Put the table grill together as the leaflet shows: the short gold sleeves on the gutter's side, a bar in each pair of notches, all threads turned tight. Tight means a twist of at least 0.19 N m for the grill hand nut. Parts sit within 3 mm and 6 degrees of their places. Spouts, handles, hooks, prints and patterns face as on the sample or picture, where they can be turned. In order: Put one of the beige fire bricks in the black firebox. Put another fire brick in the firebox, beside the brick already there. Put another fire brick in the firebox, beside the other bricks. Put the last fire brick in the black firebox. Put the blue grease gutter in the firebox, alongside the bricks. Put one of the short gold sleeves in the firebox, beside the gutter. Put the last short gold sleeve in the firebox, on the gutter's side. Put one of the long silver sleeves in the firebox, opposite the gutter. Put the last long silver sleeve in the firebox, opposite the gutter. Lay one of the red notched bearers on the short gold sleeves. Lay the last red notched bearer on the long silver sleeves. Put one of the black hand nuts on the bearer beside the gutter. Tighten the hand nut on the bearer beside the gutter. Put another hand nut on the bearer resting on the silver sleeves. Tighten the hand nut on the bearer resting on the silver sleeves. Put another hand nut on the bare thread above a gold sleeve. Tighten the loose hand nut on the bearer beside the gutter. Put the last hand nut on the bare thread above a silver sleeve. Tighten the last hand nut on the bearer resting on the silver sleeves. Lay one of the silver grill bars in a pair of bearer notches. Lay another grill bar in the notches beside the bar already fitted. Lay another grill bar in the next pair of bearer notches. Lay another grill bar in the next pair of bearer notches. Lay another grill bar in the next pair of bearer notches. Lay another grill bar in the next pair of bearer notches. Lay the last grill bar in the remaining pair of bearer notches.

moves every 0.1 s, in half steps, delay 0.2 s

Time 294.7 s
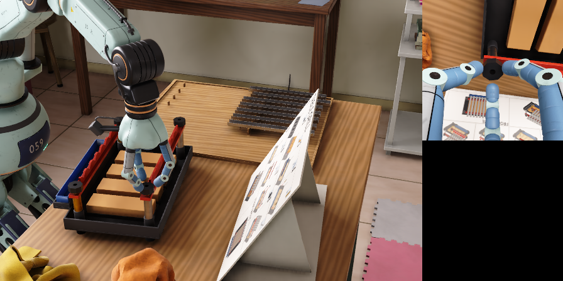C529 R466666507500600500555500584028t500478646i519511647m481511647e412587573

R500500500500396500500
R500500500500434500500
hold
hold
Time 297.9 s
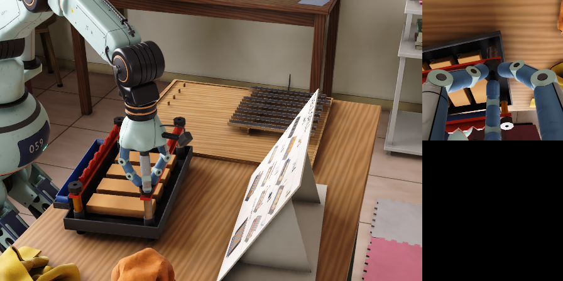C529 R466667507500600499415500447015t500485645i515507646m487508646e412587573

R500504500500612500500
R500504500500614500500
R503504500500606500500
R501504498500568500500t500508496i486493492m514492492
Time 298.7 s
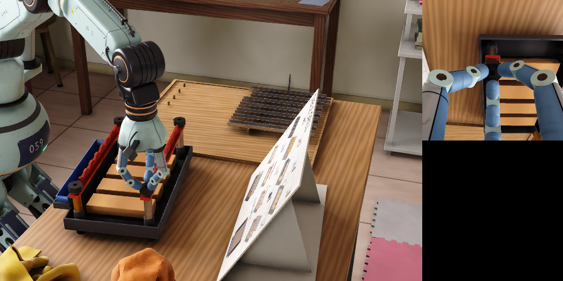C529 R466667507500600500422500563015t500485645i515508646m486508646e412587573

R500496500500494500500t500501499i494498497m505497497
R501496498500454500500t500495501i502502500m497501500
R501496498498412499500t500493501i505504500m494503500
R500498500500392500500i506503501m494504501
R500500500500390500500i504502501m496503501
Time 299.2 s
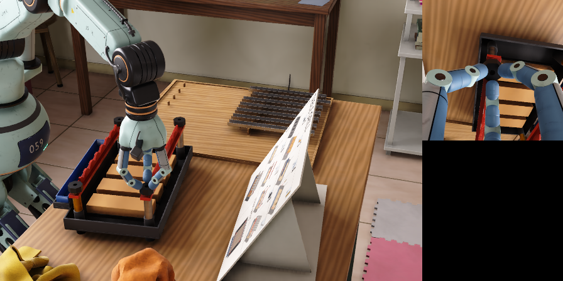C529 R466666507500600500410500543018t500483646i515509645m485508646e412587573

R500500500500388500500m499501500
R500500500500388500500
R500500500500388500500
R500500500500388500500
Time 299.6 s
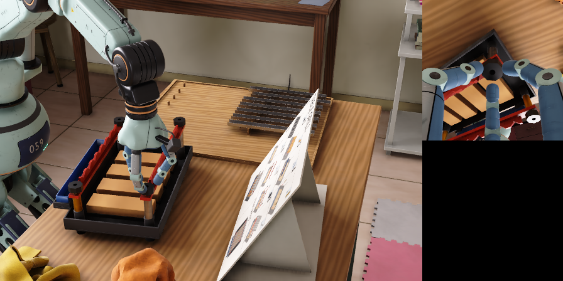C529 R466666507500600500407500463028t500478646i519511646m481511647e412586573

R500500500502388501500
R500500500502388501500
R500500500500390500500
R500500500500388500500
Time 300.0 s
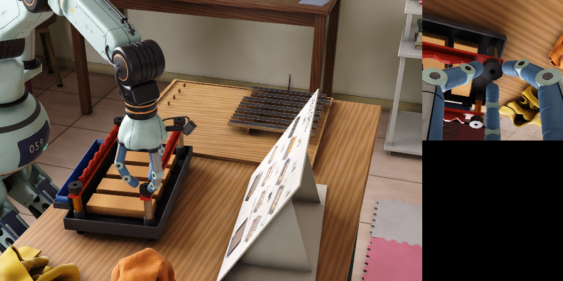C529 R466666507500600500465500406028t500478646i519511646m481511646e412587573

R500500500500388500500
R500500500500388500500
R500500500500388500500
R500500500500390500500
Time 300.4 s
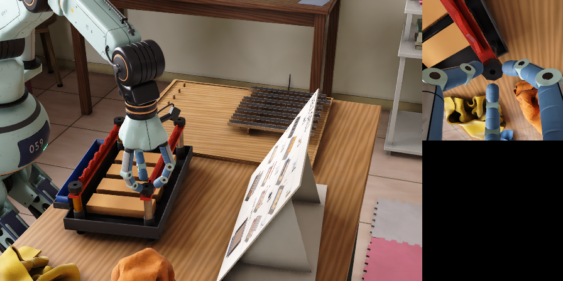C529 R466666507500600500546500411028t500478646i519511646m481511646e412587573

R500500500500388500500
R500500500502388501500
R500500500502388501500
R500502500500390500500
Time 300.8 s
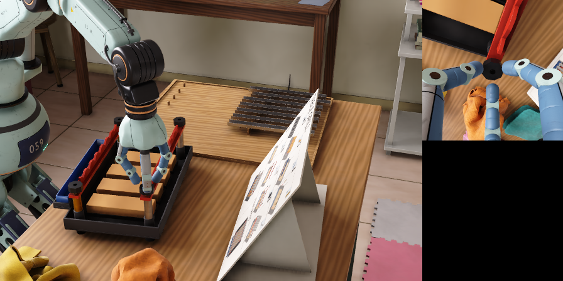C529 R466666507500600500597500475028t500478646i519511646m481511646e412586573

R500500500498390499500
R500498500500390500500
R500500500500388500500
R500502500500390500500
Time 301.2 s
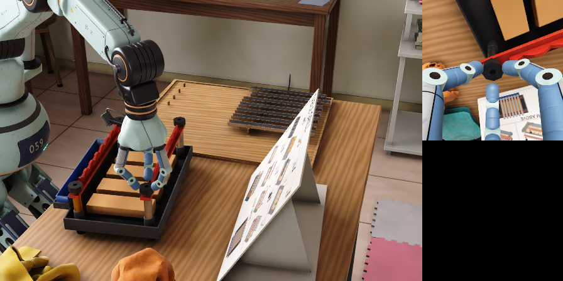C529 R466666507500600500584500555028t500478646i519511646m481511646e412587573

R500500500500388500500
R500500500500388500500
R500500500500388500500
R500500500500396500500
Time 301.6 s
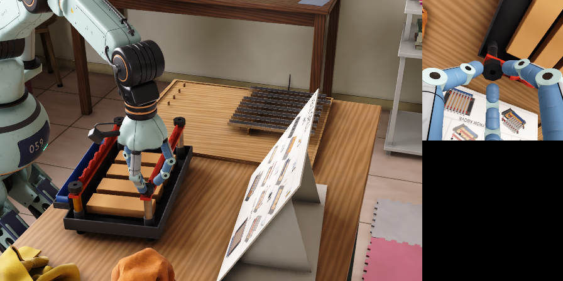C529 R466666507500600500526500597028t500478646i519511646m481511646e412587573

R502500501498434499500
hold
hold
hold
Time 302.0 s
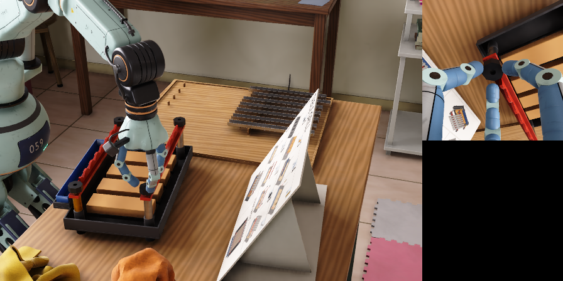C529 R466666507500600500457500590028t500478646i519511646m481511646e412587573

R498504499t500504500i496498500m504498500
R500508500500508500500
R500508500502544501500t500504500i496498500m504498500
R500504500500582500500t500502499i496498498m503498498
R500502500500602500500t500505498i493496497m506496497
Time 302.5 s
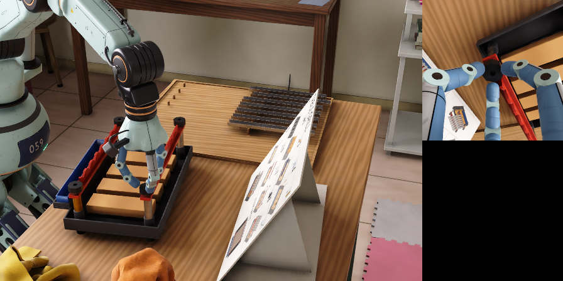C529 R466667507500600500458500591024t500480646i518510647m483510646e412587573

R499502502500606500500t500504498
R500504500500606500500t500504498i494497497m505497498
R500504500500606500500t500503499i493498497m506496497
R500504500500608500500t500504499i492497497m507496497
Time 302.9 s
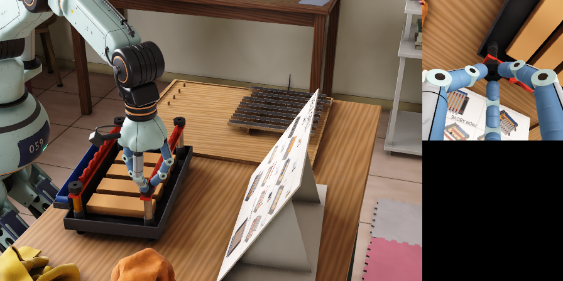C529 R466667507500600500526500597016t500485645i515507646m486508645e412587573

R500504500500608500500t500505498i491496496m508495496
R498504499502608501500i490496495m509494496
R498504499502608501500t500506497i489495494m510494495
R498504499500606500500t500507497i488494494m511493494
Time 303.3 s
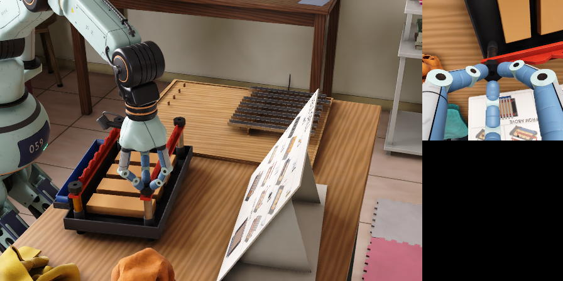C529 R466667507500600499587500550015t500485645i515507646m486508645e412586574

R498504499500608500500t500508496i486494493m512492493
R498504499500608500500t500509496i485493492m513492493
R498504499500606500500t500509495i484493491m514491492
R498504499500606500500t500510495i483492491m515491491
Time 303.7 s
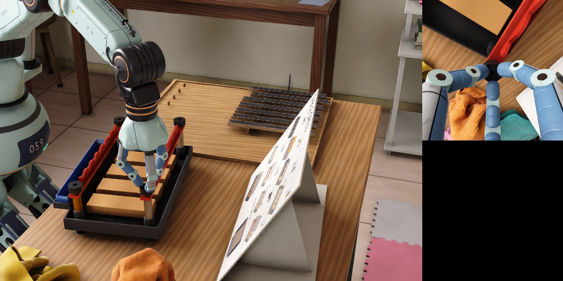C529 R466667507500600500599500483015t500485645i515507646m486508645e413587573

R497504500500606500500t500511494i482491489m516490490
R499504502500608500500t500512494i481491489m517489490
R499504502500608500500i480490488m518489489
R499504502500608500500t500513493i479490487m519488488
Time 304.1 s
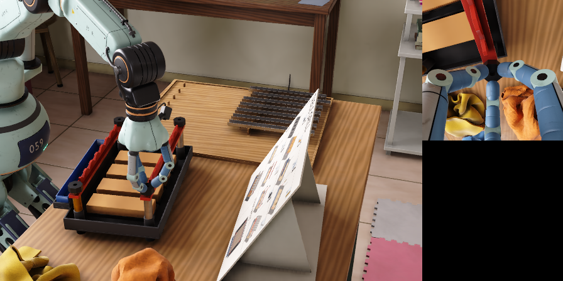C529 R466667507500600500558500418015t500485645i515507646m486508645e413587573

R499504502500606500500
R499504502500608500500
R499504502500608500500
R499504502500608500500
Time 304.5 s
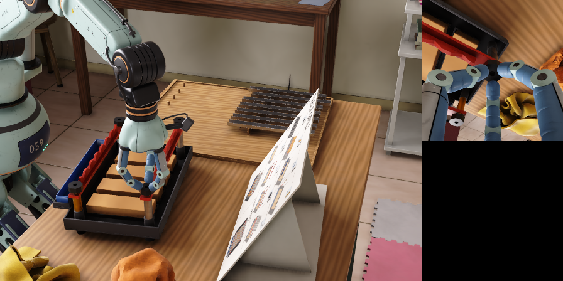C529 R466667507500600499472499404015t500486645i515507646m486509645e413587573

R499504502500606500500
R499504502500608500500
R500504500500606500500
R500504500500608500500
